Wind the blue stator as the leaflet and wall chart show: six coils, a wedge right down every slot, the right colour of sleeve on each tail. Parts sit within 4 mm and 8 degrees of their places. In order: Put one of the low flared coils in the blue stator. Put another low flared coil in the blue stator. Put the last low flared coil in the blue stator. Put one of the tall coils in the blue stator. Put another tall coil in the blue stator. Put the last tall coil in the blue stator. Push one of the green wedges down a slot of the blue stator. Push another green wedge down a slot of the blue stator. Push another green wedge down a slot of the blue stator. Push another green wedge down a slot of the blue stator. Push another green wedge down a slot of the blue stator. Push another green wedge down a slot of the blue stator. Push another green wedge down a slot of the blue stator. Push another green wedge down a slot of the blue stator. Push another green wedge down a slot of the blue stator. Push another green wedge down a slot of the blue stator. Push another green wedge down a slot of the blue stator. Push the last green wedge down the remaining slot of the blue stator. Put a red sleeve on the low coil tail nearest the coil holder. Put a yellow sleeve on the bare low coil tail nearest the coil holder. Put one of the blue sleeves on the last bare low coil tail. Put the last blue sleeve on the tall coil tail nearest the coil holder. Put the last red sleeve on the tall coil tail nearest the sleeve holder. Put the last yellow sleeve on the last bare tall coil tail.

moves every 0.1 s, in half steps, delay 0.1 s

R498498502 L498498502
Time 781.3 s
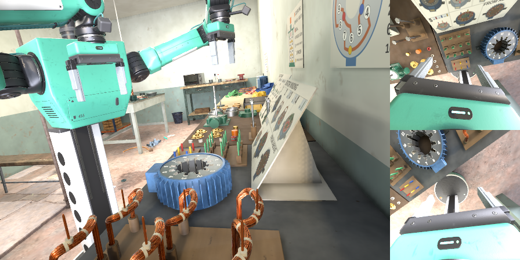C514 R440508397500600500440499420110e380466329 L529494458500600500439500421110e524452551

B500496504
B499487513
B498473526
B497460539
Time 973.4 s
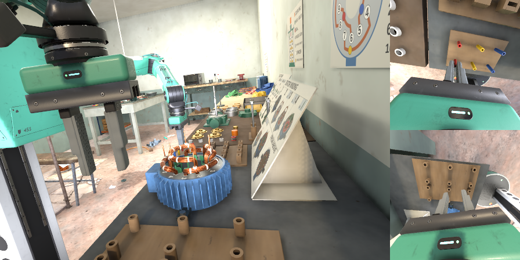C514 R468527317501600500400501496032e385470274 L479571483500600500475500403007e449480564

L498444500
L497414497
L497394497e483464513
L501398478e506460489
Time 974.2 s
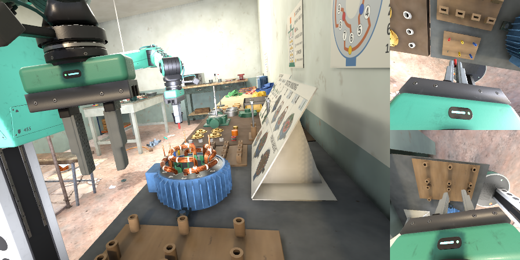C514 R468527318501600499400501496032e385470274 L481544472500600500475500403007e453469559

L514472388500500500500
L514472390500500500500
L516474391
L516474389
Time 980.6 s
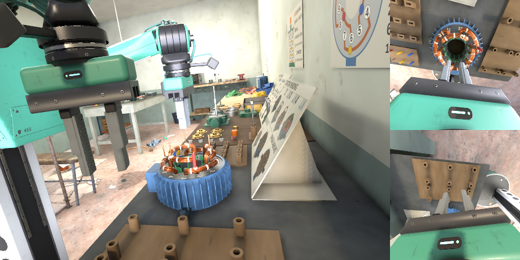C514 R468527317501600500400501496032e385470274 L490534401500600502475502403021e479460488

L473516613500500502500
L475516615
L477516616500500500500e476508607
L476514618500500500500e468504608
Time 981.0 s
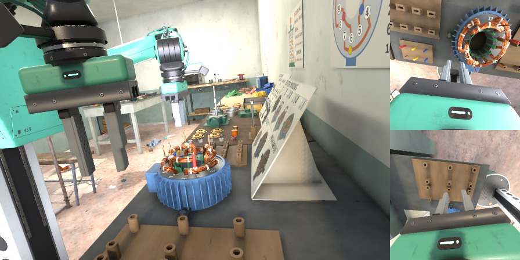C514 R468527317501600500400501496032e385470274 L485537424500600501475501403021e477461511

L475514615e462510606
L475514615500500500500e455512605
L475516613e448518605
L476518611500500500500e440520604
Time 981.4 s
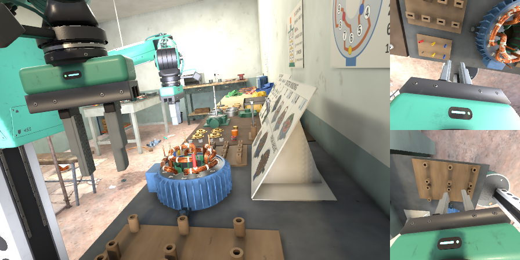C514 R468527317501600500400501496032e385470274 L480540448500600501475501403021e469462535

L476526611e435526600
L480546590500500500500e446532578
L485576558e475540540
L492594529500500500500e497544512
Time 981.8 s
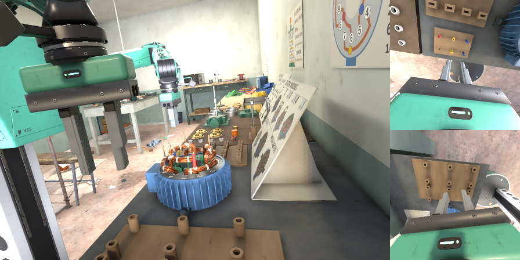C514 R468527318501600500400501496032e385470274 L476549469500600500475500403021e456468555

L496592509e511538494
L500576502e515532489
L498556500e516522485
L498538500
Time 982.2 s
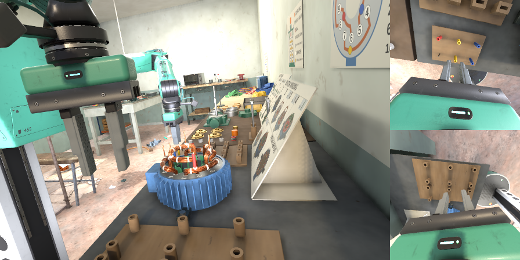C514 R468527317501600500400501496032e385470274 L476567471500600500475500403021e457476556

L498524500
L498512500
L498506502
hold
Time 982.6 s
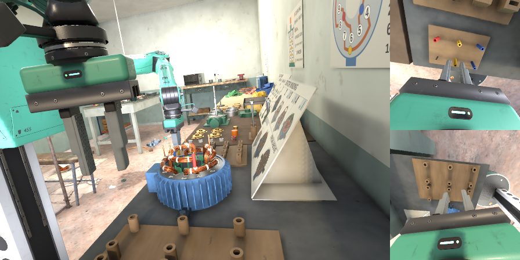C514 R468527317501600500400501496032e385470274 L476572471500600500475500403021e458478554

hold
L500498500
hold
hold
hold
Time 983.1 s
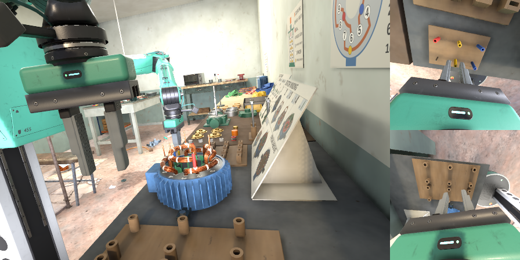C514 R468527317501600500400501496032e385470274 L476572471500600500475500403021e458479554

L498498502500500500479
hold
hold
hold
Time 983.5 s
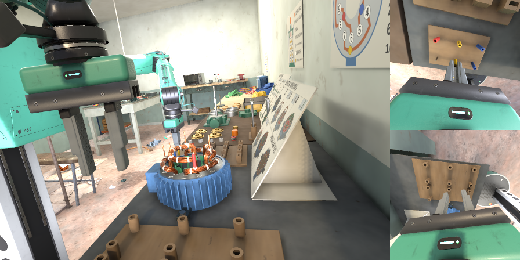C514 R468527317501600500400501496032e385470274 L476572471500600500475500403007e458479554

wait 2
L498498500
L498496500
L498488500
L498462500
L497432497
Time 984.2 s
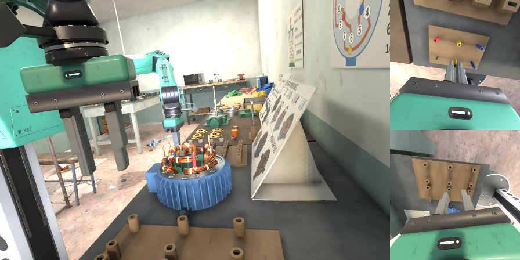C514 R468527317501600500400501496032e385470274 L476570471500600500475500403007e458478554

L496410483e498458500
L496402464e510454484
L496416436500500500500e533456452
L493438410e551466425
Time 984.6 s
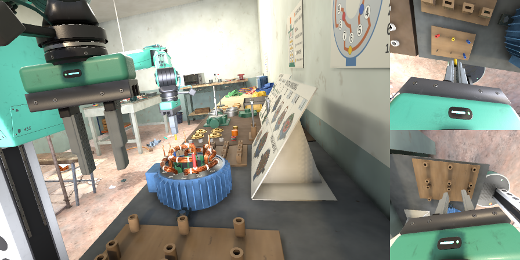C514 R468527318501600499400501496032e385470274 L475552466501600500475500403007e457471554

L494450396e559468407
L493454392498500498500e554472401
L493456394e546470402
L493456392e541472396
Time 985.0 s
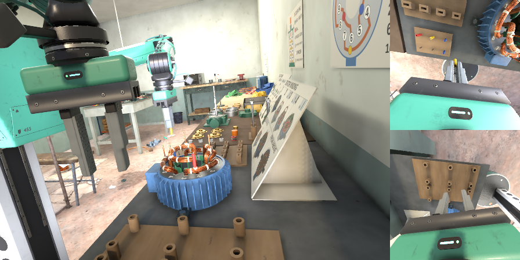C514 R468527317500600500400500496032e385470274 L474540441502600500475500403007e470462532

L493456392e535474395
L493456394e529478398
L493456394498500498500e521476396
L494460398e516482401
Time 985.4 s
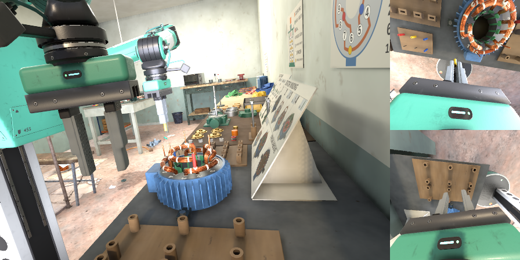C514 R468527317501600500400501496032e385470274 L473532421502600500475500403007e475457515

L494474417e510490416
L494494441e507500438
L496516471
L500530492
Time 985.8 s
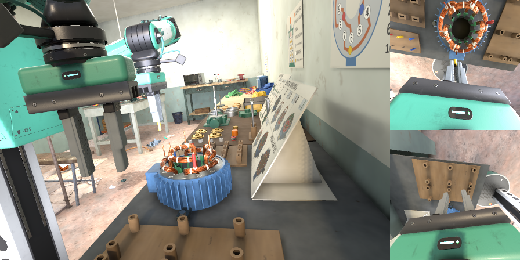C514 R468527317501600500400501496032e385470274 L472529404503600500475500403007e477454497

L500530502
L500520502
L498510502
hold
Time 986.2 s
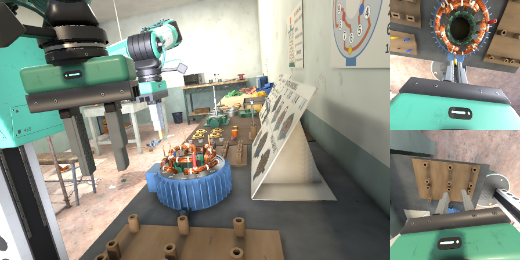C514 R468527317501600500400501496032e385470274 L472534404502600499475500403007e478458495

hold
hold
L499510504500500498500
L498520502501500496500
L498522502
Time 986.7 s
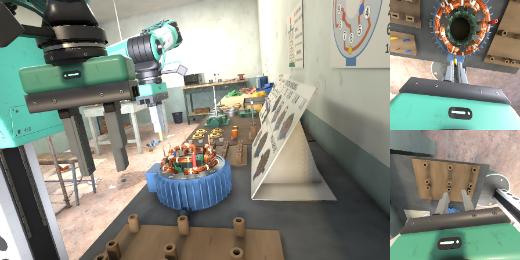C514 R468527317501600500400501496032e385470274 L472536404503600499475500403007e479458495

L498518502
L497510503
hold
hold
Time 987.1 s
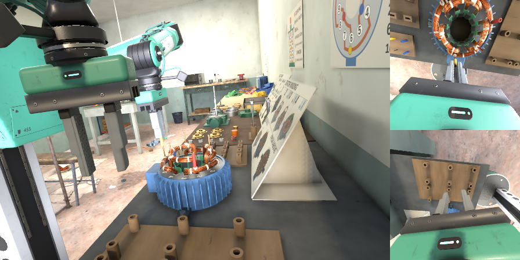C514 R468527317501600500400501496032e385470274 L472540404504600500475501403007e479460494

hold
L500514502
L502530502502500500500
L502538502
L502536502500500498500e503516486
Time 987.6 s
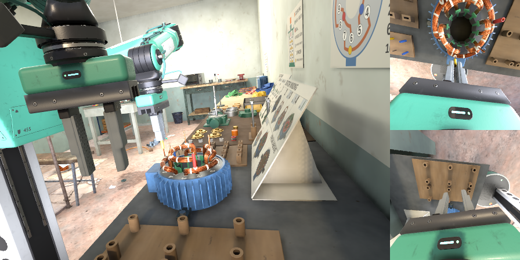C514 R468527317501600500400501496032e385470274 L472543404504600500475501403007e479462493

L502522502
L500506502
hold
hold
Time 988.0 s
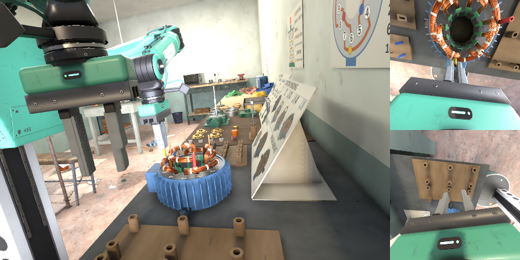C514 R468527317501600500400501496032e385470274 L473548404505600501475502403007e480464492

L500498502500500500514
hold
hold
hold
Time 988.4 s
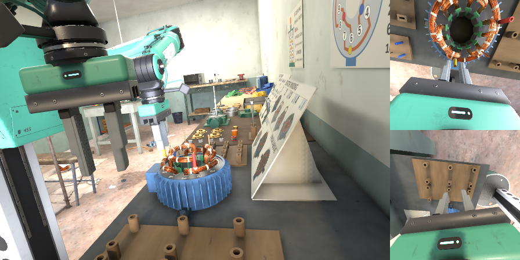C514 R468527317501600500400501496032e385470274 L473548404505600501475502403021e480464492

L497494503
L497472503
L497452505
L496454526
L497472553500500502500
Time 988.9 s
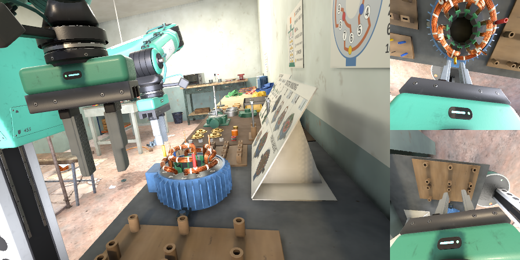C514 R468527317501600500400501496032e385470274 L473543404505600501475502403021e479461493

L497504579e492502572
L499532598500500502500e489512586
L499546606500500502500
L499548608499500504500
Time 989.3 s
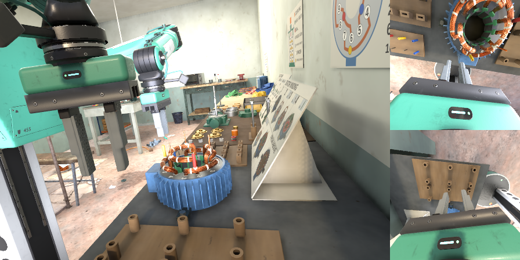C514 R468527317501600500400501496032e385470274 L473544422504600500475501403021e477462513

L499548608
L499548606500500502500e468528597
L499548606500500502500e462526590
L498548602e458526587
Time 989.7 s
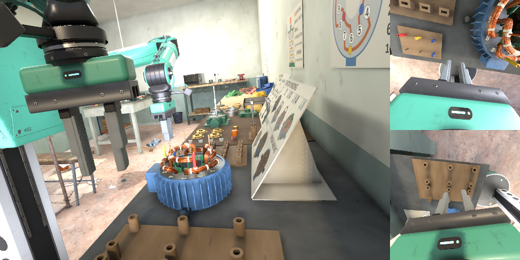C514 R468527317501600500400501496032e385470274 L473553441502600499475500403021e472467529

L499552580502500502500
L499552551
L499552524
L498542508500500500500
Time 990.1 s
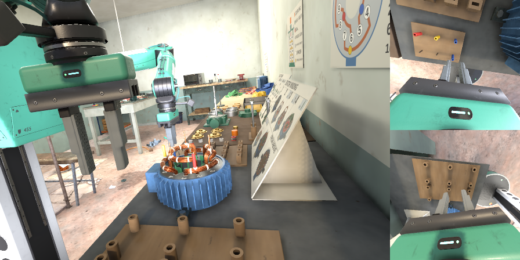C514 R468527318501600500400501496032e385470274 L473564458500600500475500403021e465473543

L498532502
L498518500
L498510500
hold
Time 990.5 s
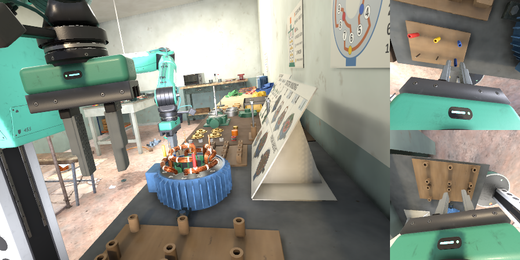C514 R468527317501600500400501496032e385470274 L473572459500600500475500403021e466477543

hold
hold
L498498502
L498498502500500500479
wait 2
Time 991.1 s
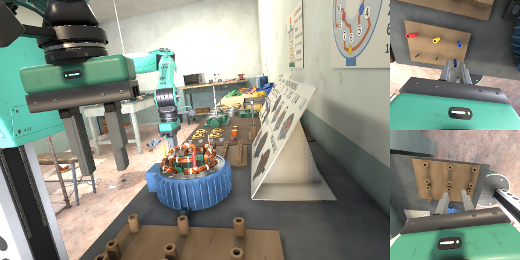C514 R468527317501600500400501496032e385470274 L473572459500600500475500403015e466477543

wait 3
L498496502
L498488500
L498474500
L498442500e492470507
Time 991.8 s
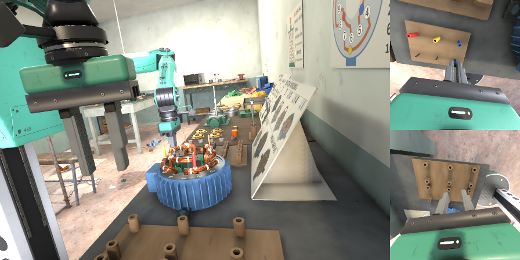C514 R468527317501600500400501496032e385470274 L473571459500600500475500403007e466476543

L501416494e490456506
L521414470e506454483
L541430442500500502500e525462450
L554440422498500502500
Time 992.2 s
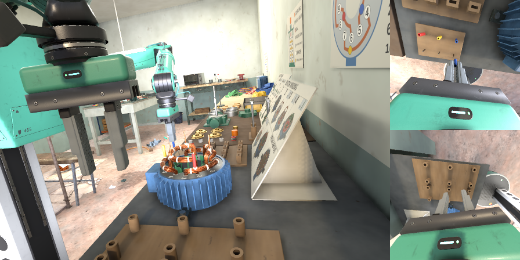C514 R468527318501600499400501496032e385470274 L475557456500600499475499403007e465469543

L559444417
L559446417498500500500
L557446418498500500500
L557444416
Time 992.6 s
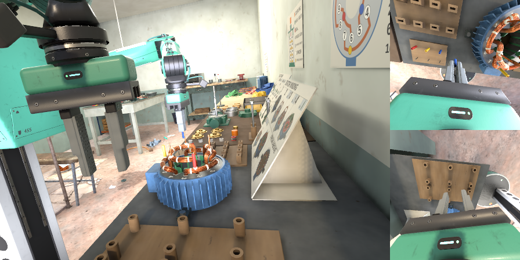C514 R468527317501600500400501496032e385471274 L487545439499600499475498403007e472464529

L559444419498500500500e522478419
L559444419498500502500
L556448420
L547466435498500500500
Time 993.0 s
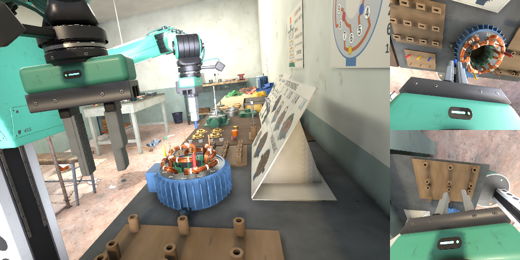C514 R468527317501600500400501496032e385470274 L499533421498600497475497403007e476460512

L535486452
L517512477
L503532495498500500500
L497532503
